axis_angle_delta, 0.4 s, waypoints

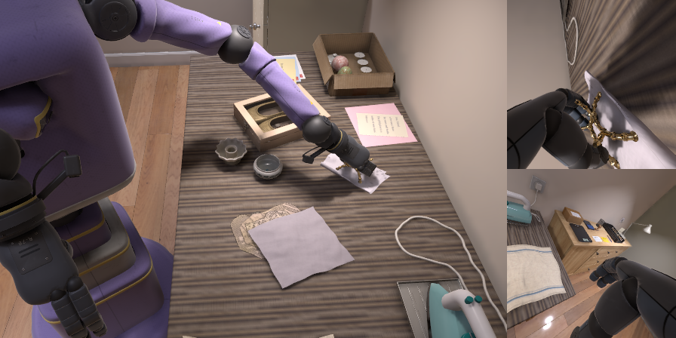R 552 16 359, 0 0 -100, 100 0 0, 83, tips 17 -11 104, 26 92 107, 7 92 107. L 367 749 26, -26 63 -73, -95 -29 8, 35, tips 16 -15 106, 26 -66 106, 7 -66 106. Camera 867 75 841, -57 37 -73, 55 84 0

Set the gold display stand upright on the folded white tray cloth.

right position: 0.0 0.0 0.0; rotation: 0.76 -0.65 0.05 0.1
left position: 0.0 0.1 0.0; rotation: 0.50 -0.86 0.10 0.1; gripper: 4.0; thumb: 0.0 0.4 0.0; index: 0.0 -0.3 0.0; middle: 0.0 -0.3 0.0
